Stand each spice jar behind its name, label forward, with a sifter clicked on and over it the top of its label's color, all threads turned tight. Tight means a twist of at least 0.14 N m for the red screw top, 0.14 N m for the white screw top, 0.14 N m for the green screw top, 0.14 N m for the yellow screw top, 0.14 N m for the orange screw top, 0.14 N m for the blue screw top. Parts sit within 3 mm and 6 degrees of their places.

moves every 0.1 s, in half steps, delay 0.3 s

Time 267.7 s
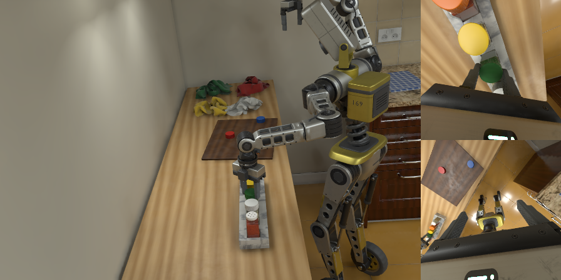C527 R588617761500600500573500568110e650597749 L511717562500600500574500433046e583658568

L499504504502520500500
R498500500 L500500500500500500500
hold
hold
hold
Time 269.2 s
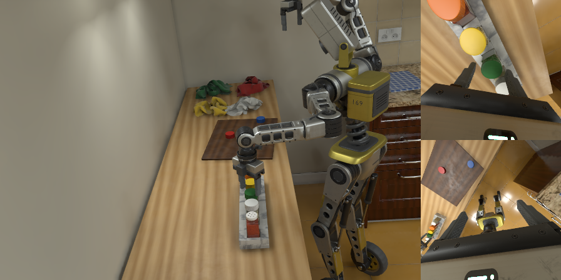C527 R587617761500600500573500568110e650596750 L511711563500600500567500426065e583658568

L488500617500456500500e473494502
L489502626500452500500e459500505
L489500628500450500500
L489502628500450500500
L488502630502450500500
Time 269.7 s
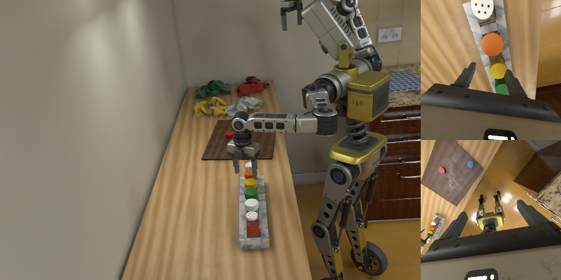C527 R587617761500600500573500568110e650596749 L508708587500600499587499450065e579656569

L488502630502450502500e418508525
L489504628502450500500
L489510628502450500500
L489516628500450500500
L489522626500450502500
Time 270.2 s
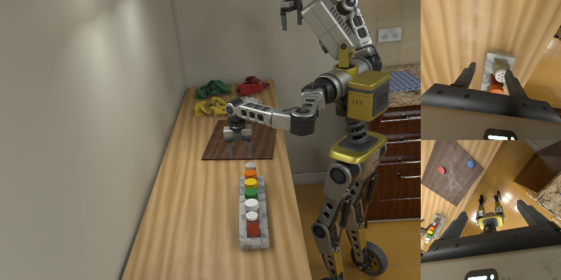C527 R587617761500600500573500568110e650596750 L505708622500600499600500494065e561655573

L489524626500450502500
L489524626502450500500
L489526626502452500500
L489526626502452502500
L489524626500452502500
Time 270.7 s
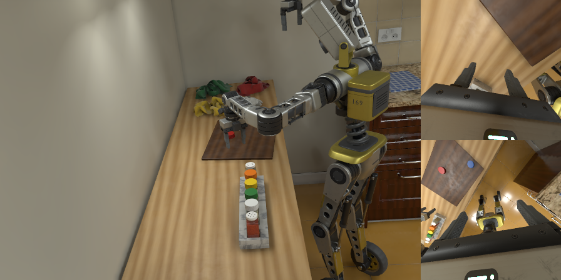C527 R587617761500600500573500568110e650596750 L503713657500600498592500539065e534659590

L489524626500450500500
L489526628502450500500e462518618
L489526626502452502500
L487522623500454502500
L490522622500454502500
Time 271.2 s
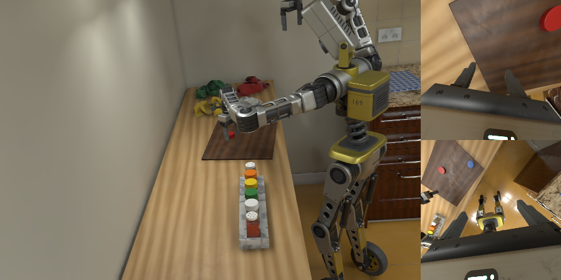C527 R587617761500600500573500568110e650596750 L500720691501600499565500576065e516668618

L489522608502458502500
L492522590502466502500
L491522563502476502500
L495522540502484500500
L495516520502490500500
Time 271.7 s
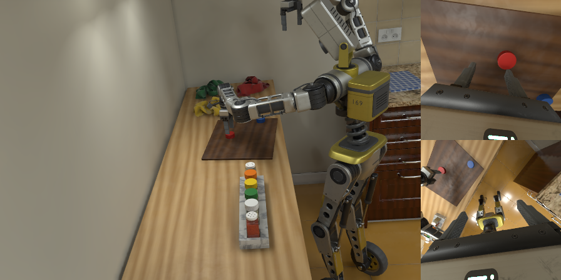C527 R587617761500600500573500568110e650596750 L497727723501600499529501596065e513672651

hold
hold
hold
L502512500
L504522501
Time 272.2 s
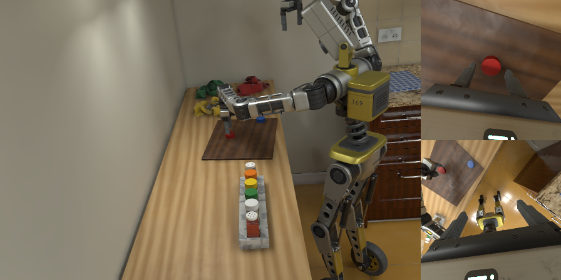C527 R587617761500600500573500568110e650596750 L496731731500600499518501598065e516674662

L504530501
L502528500
L502524500
L502516500
L500510500
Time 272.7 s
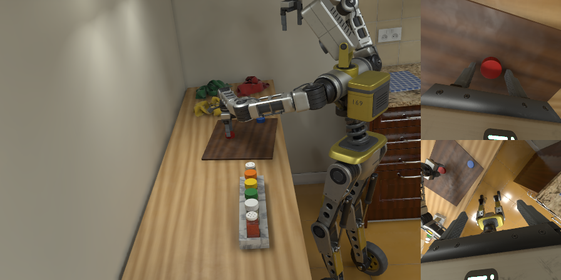C527 R587617761500600500573500568110e650596750 L497736731500600499518500598065e516676662

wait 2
L500500500500500500460
L500500500500500500460
L500500500500500500460
hold
L500500500500500500460
